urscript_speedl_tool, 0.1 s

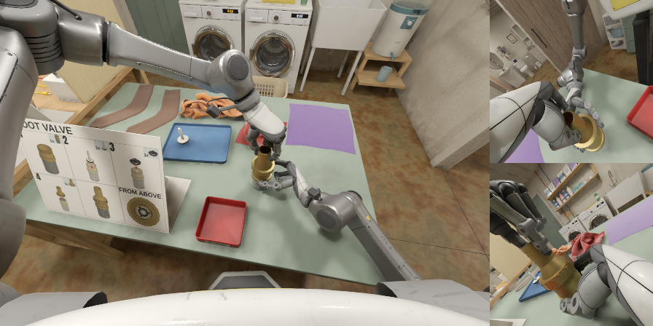R 57 517 338, -93 31 22, 23 0 97, 56, tips 13 18 133, 25 90 138, 7 92 135, -11 46 61. L 55 423 341, 0 100 -1, -88 1 47, 17, tips 15 -28 134, 16 -72 135, 7 -49 68, -11 -46 60. Camera 593, 0 80 59, 100 0 0

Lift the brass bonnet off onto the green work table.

speedl(in_tool([0.000, 0.000, 0.000, 0.00, 0.00, 0.00]), a=5) # right
rq_move(153) # right
set_thumb([0.000, 0.000, 0.000]) # right
set_index([0.000, 0.000, 0.000]) # right
set_middle([0.000, 0.000, 0.000]) # right
set_ring([0.000, 0.000, 0.000]) # right
speedl(in_tool([0.000, 0.000, 0.000, 0.00, 0.00, 0.00]), a=5) # left
rq_move(251) # left
set_thumb([0.000, 0.000, 0.000]) # left
set_index([0.000, 0.000, 0.000]) # left
set_middle([0.000, 0.000, 0.000]) # left
set_ring([0.000, 0.000, 0.000]) # left
